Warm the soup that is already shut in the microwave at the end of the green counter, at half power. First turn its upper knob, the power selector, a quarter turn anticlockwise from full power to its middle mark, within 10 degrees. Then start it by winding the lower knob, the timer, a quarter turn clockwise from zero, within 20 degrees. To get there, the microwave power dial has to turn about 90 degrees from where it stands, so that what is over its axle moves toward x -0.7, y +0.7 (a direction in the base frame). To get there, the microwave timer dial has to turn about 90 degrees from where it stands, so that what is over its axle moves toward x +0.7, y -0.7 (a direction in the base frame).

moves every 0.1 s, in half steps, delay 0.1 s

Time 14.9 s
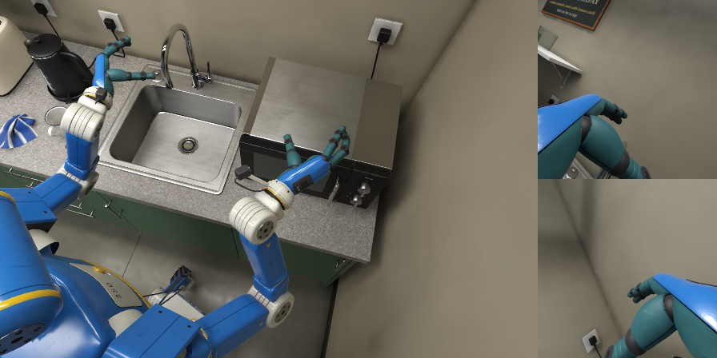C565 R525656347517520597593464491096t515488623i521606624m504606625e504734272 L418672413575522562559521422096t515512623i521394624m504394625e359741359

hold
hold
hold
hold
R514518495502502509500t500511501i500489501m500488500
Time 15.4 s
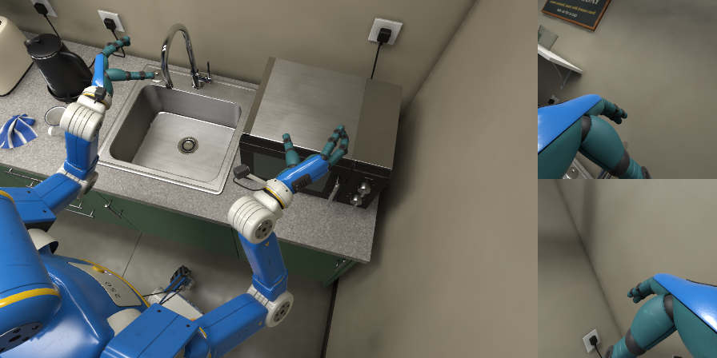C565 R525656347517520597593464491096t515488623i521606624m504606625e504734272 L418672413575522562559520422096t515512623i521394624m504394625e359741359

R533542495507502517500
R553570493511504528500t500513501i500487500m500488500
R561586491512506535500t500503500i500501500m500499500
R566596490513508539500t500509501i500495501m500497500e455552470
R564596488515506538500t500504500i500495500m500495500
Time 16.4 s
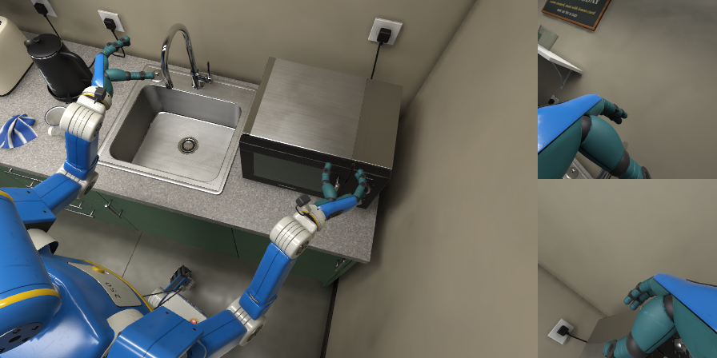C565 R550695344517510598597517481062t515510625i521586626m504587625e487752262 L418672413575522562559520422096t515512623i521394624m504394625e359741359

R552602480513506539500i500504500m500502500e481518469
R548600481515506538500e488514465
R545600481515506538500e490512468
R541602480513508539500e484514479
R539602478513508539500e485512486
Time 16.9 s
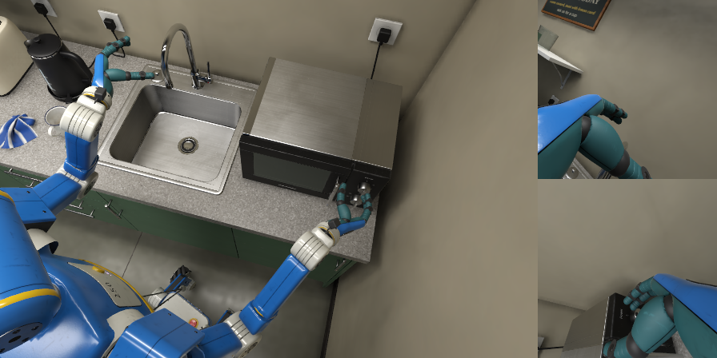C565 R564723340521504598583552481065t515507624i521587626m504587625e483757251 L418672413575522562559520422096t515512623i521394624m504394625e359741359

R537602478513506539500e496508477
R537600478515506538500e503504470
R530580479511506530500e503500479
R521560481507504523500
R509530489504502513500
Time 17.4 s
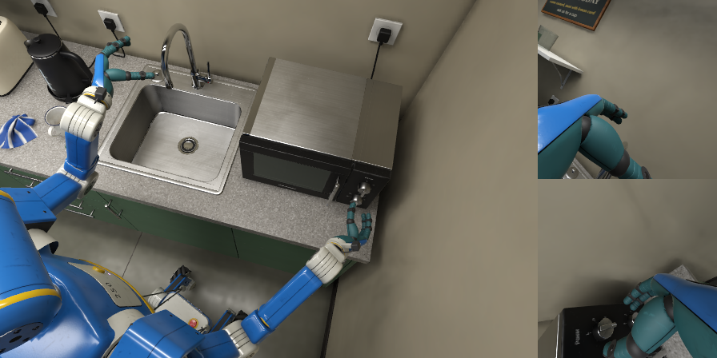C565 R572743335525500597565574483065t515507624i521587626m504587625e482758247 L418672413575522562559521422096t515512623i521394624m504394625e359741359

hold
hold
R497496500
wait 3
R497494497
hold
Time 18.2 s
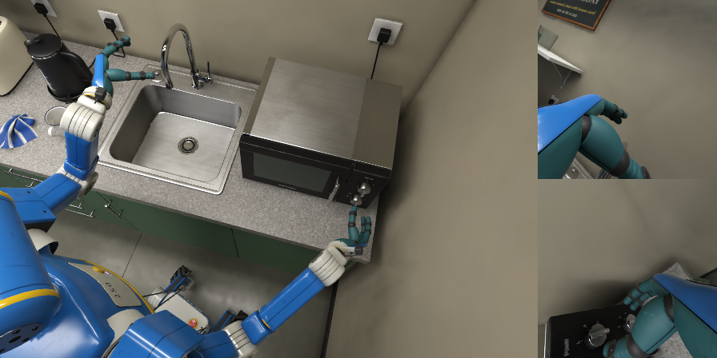C565 R573746335525500597562577484065t515507624i521587626m504587625e482758246 L418672413575522562559520422096t515512623i521394624m504394625e359741359

R497494497
hold
hold
hold
R504492526501500501500t500511500i500491500m500489500
R513490553503500503500t500512500i500490500m500488500
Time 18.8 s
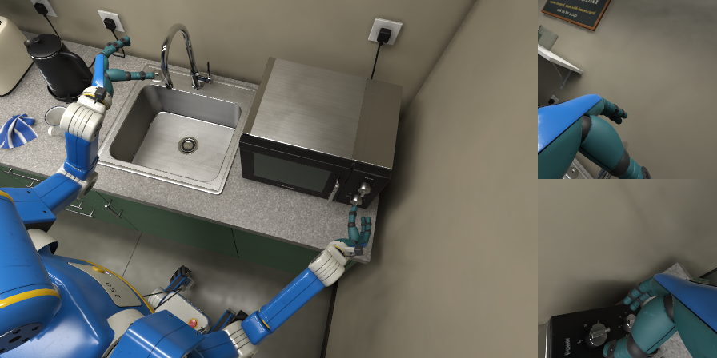C565 R573745335525500597562577484061t515509625i521585626m504585625e482758247 L418672413575522562559521422096t515512623i521394624m504394625e359741359

R517488576502500506500t500512500i500490500m500488500
R518492578t500510500i500488500m500489500
R515492565501500504500i500494500m500495500
R510496547501500504500t500503500i500494500m500496500
R506494527t500500499i500497499m500499499
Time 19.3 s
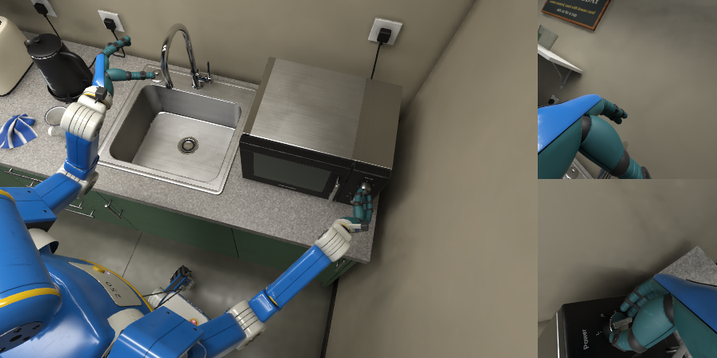C565 R577744351525500597559579485032t515524625i521571626m504571625e487753259 L418672413575522562559520422096t515512623i521394624m504394625e359741359

R501494516t500505498i500494498m500497499
R500494508t501513497i500491498m500495499
Rt502518495i499488497m500493498
Rt502518496
R498494504500500497500i499488497
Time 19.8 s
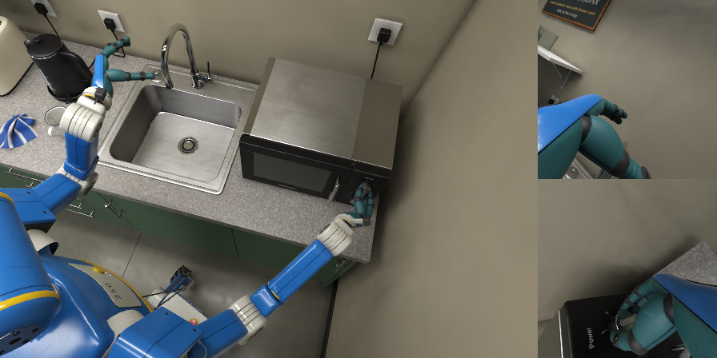C565 R578744354525500597558580485030t515524624i521569625m504570625e488751262 L418671412575522562559521422096t515512623i521394624m504394625e359741359

R498494504497500484500m501493498
R498494504492500470500e498508486
R496494504487500450500
R497494505483500432500t502516496i500489497
R498494504479500417500
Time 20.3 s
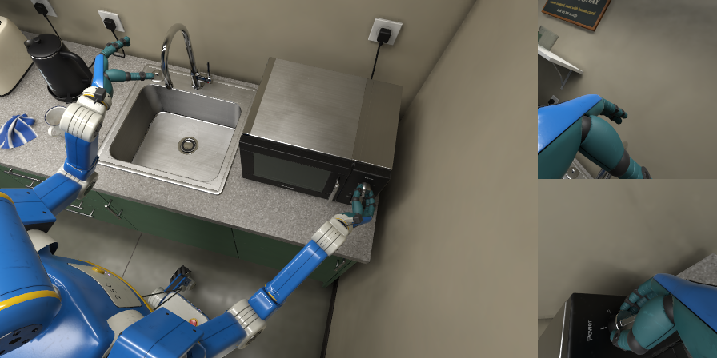C565 R577744354526500597575563480030t515524624i521569625m504570625e487753260 L418672413575522562559521422096t515512623i521394624m504394625e359741359

R498494504477500408500
R498494504477500405500
R498494504476500404500
R498496504477500408500
R497496503478500415500
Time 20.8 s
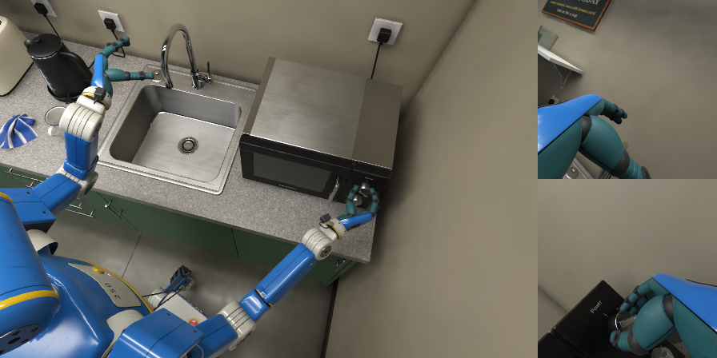C565 R577744354525500597596491475030t514523624i521567625m504569625e480756259 L418672413575522562559520422096t515512623i521394624m504394625e359741359

R496498504481500428500
R498498504485500441500
R498498504490500456500t502519496i499491498m500495499
R498498504492500467500
hold
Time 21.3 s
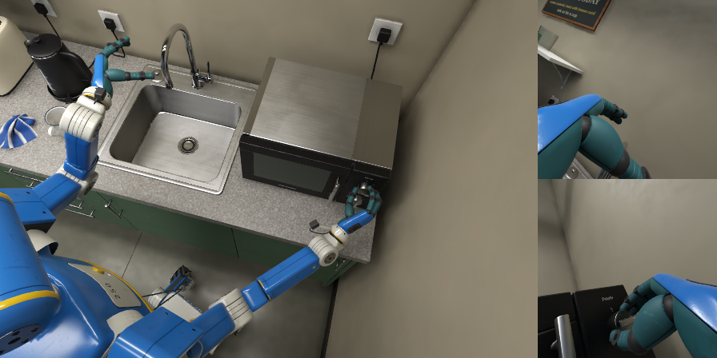C565 R577744354525499597578440480030t516523624i521568625m504569625e479753268 L418671413575522562559521422096t515512623i521394624m504394625e359741359

R500496503t501517496
Rt501516497
Rt501515497i500491498m500495499
Rt501514497i500492498m500496499
Rt500507498i500496499m500498499
R500496503t500501500i499500500m501500500
R500496500t500498500i500502500m500502500
R499496499t500496500i500504500m500504500
R496498493t500490500i500511500m500511500
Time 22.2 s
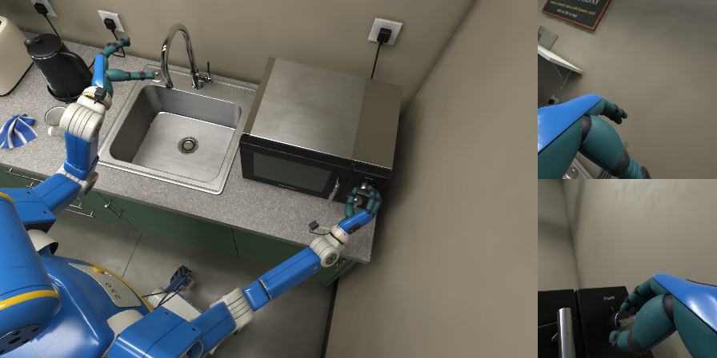C565 R577744354525500597576438480033t515521624i521569625m504571625e479753268 L418672413575522562559521422096t515512623i521394624m504394625e359741359

R495498486t500490500i500511500
R493500474t500494500
R492502467501500501500t500499500
R491516463502500511500
R492532464506500524500
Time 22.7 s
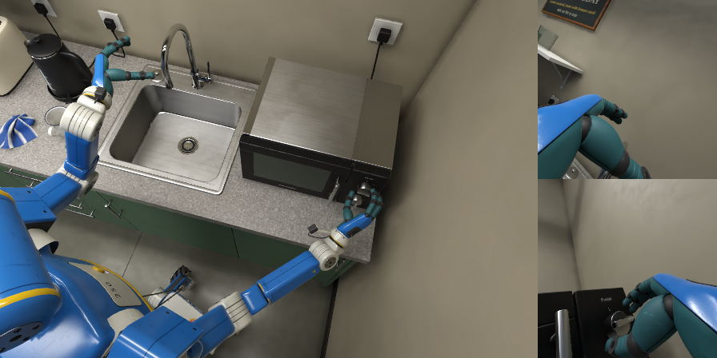C565 R575745350525500597577439480054t515512624i521581625m504581625e477756263 L418672413575522562559520422096t515512623i521394624m504394625e359741359

R493548471509500535500
R495558483512500538500
R499566496511500539500
R501566510511500539500
R507560523509500540500
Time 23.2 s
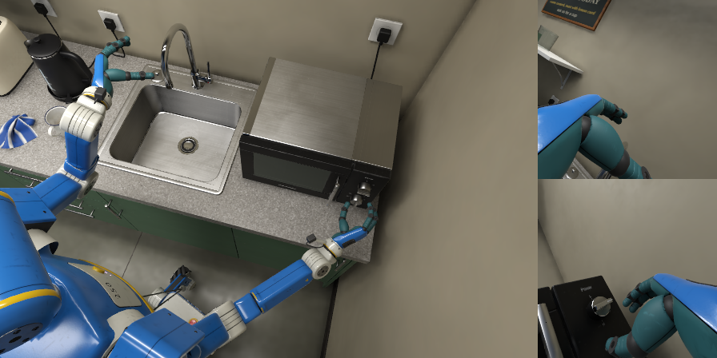C565 R575758345525500597591465477054t515512624i521581625m504581625e473759260 L418672413575522562559520422096t515512623i521394624m504394625e359741359

R511550539509500540500
R512534543507500532500
R509518537505500520500
R506506524
hold
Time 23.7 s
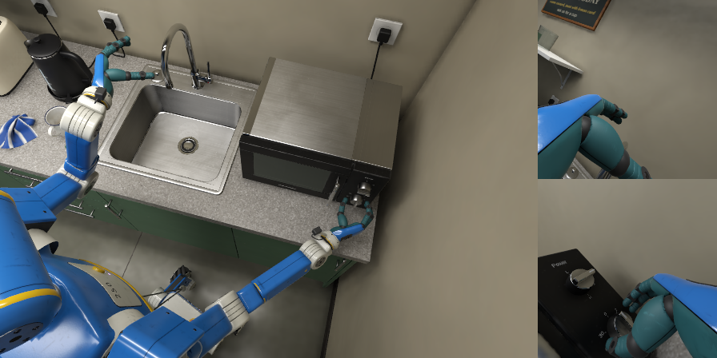C565 R577768353525500597596490475054t515512624i521581625m504581625e476755267 L418672413575522562559520422096t515512623i521394624m504394625e359741359

hold
hold
hold
R498494494t500507500i500494500m500494500
R498494491t500513500i500488500m500488500
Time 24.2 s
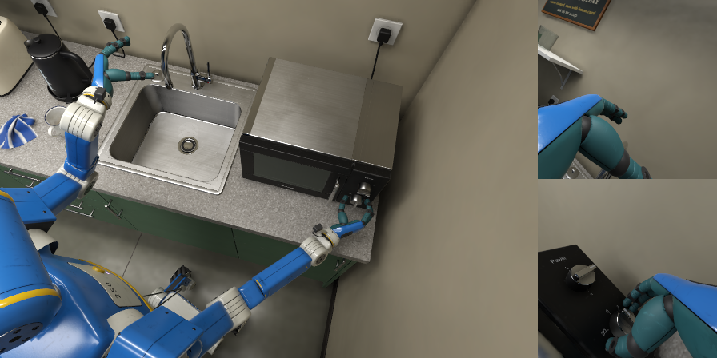C565 R577768355525500597596491475053t515513624i521581625m504581625e477754268 L418672413575522562559520422096t515512623i521394624m504394625e359741359

Ri500488500m500488500
Rt500504500i500498500m500499500
Rt501509498i500496499m500500499
R499494499t501516496i499492498m500497498
Rt501518496i499491498m500495499
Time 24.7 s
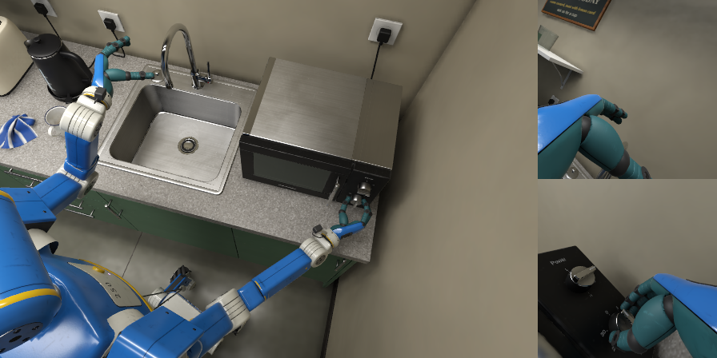C565 R577768354525500597596491475032t515524624i521570625m504572625e476755267 L418672413575522562559520422096t515512623i521394624m504394625e359741359

R500496497501500504500t501518496i500489498m500493499
R502496496505500514500t501512498i500493499m500495500
R502496496508500530500t501512497
R503494497513500550500t501512497i499495499
R503494497517502568500m501497499e537502448
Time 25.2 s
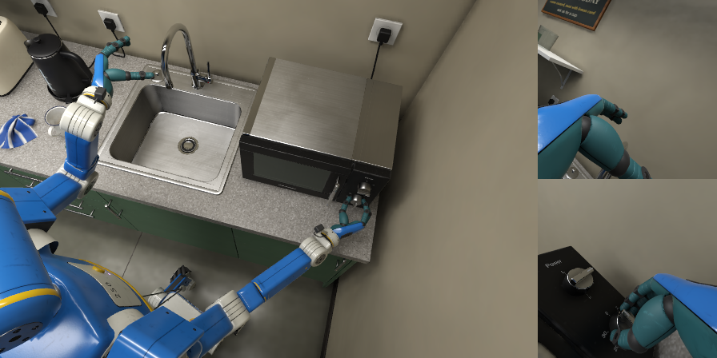C565 R577768354525500597597500475031t515524624i521569625m504571625e477756265 L418672413575522562559520422096t515512623i521394624m504394625e359741359

R502496496522502582500t502512497
R502498496525500591500t503513497i500494498m501496498
R500500497524498593500m500495498
R500500497524498593500t503513497i500493498m500494498
R499500499523498589500t502515496i500492498
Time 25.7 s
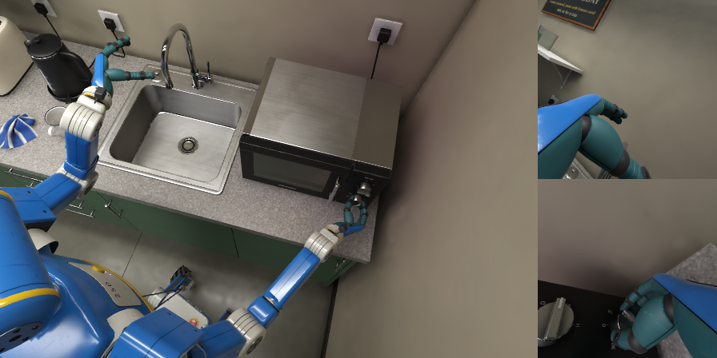C565 R578768354526500597569570482030t515525624i521569625m504572625e490753253 L418672413575522562559520422096t515512623i521394624m504394625e359741359

R497498497521498583500t502517496i499490498m500493498
R496496498517498570500t501515496i499491498
R496496498514498557500t501512497i499492498
R496496498512498543500t500513497i499491498
R494494500508500530500t500515496i499490497
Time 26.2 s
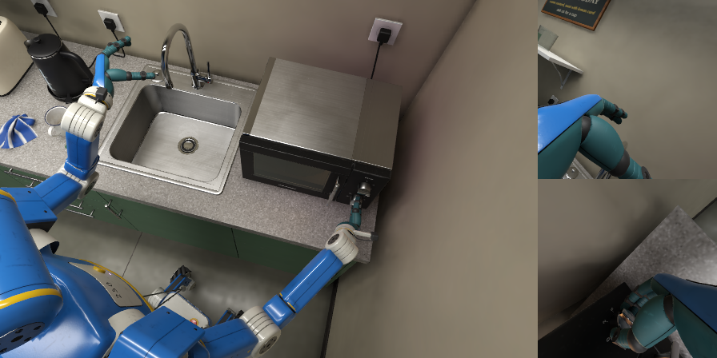C565 R578769354525500597520598495030t517526624i521569625m504572625e496748255 L419672413575522562559521422096t515512623i521394624m504394625e359741359

R494494500505500517500
Ri500490498
hold
hold
R493494498t499511498i499493499m500495499
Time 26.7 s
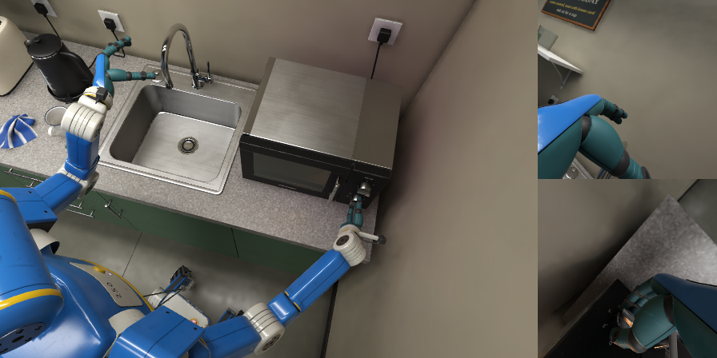C565 R578769354525500597505600499030t517526624i522569625m504572625e498746257 L419672413575522562559521422096t515512623i521394624m504394625e359741359

R493494495t500503500i500498500m500498500
R492494494t500499500i500501500m500501500
R492494488t500497500i500503500m500503500
R489494475t499494499i500505499m500505499
R487492458t499480500i499518500m500517500
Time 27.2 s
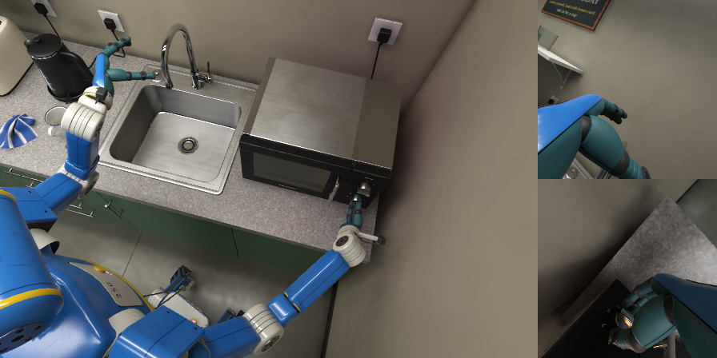C565 R577768352525500597505600498035t517523624i522573626m504574625e497748255 L418672413575522562559521422096t515512623i521394624m504394625e359741359

R482490435t499481500i499521499
R479486417i499513500
R476480407t499495500i500503500
R477472408i500498500
R479470425
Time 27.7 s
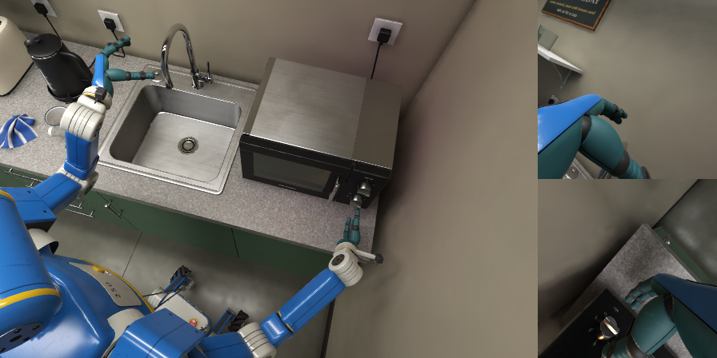C565 R573766335525500597506600498072t515504624i521592625m504590625e491754239 L418672413575522562559521422096t515512623i521394624m504394625e359741359

R485474447e491506454
R492484473
R496492490
hold
hold
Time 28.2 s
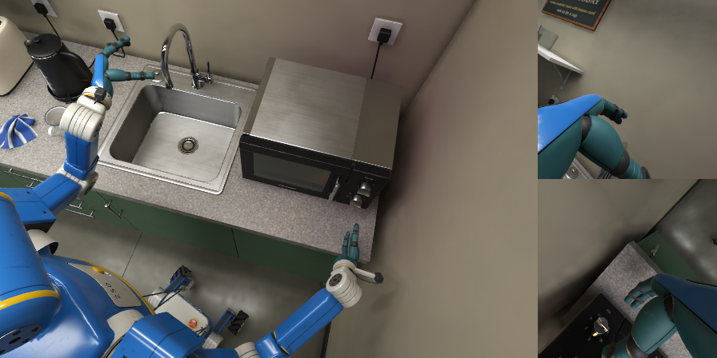C565 R570762326525500597506600498072t515503624i521590625m504591625e490755233 L418672413575522562559521422096t515512623i521394624m504394625e359741359

hold
hold
hold
hold
hold
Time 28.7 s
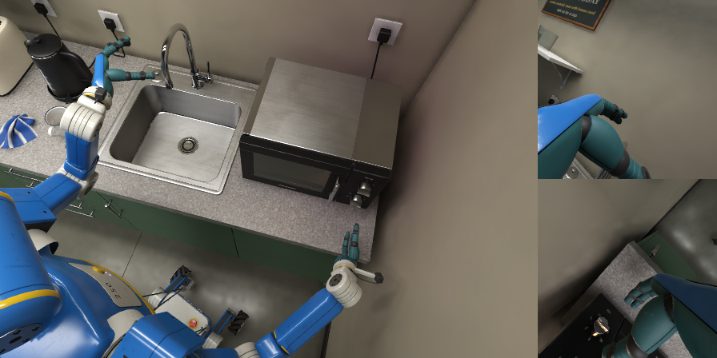C565 R570762326525500597506600499072t515503624i521590625m504591625e490755233 L418672413575522562559521422096t515512623i521394624m504394625e359741359

hold
hold
hold
hold
hold
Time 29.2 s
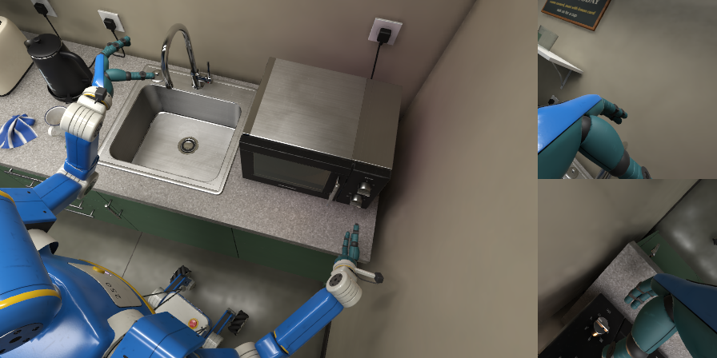C565 R570762326525500597506600498072t515503624i521590625m504591625e490755233 L418672413575522562559521422096t515512623i521394624m504394625e359741359

hold
hold
hold
hold
hold
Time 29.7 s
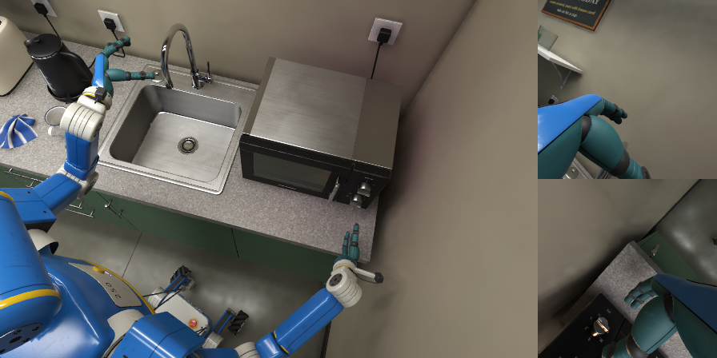C565 R570762326525500597506600498072t515503624i521590625m504591625e490755233 L418672413575522562559521422096t515512623i521394624m504394625e359741359

done
